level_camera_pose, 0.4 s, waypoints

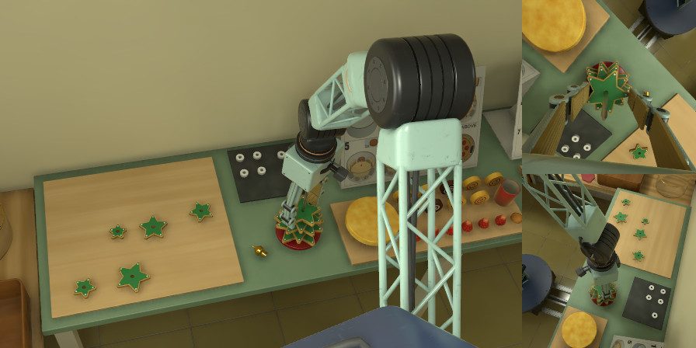R 202 1310 882, 0 100 0, -66 0 -75, 82. Base. Camera 1424, 6 80 60, 100 -8 0
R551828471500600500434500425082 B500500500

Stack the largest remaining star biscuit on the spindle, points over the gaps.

R551828471500600500434500425092
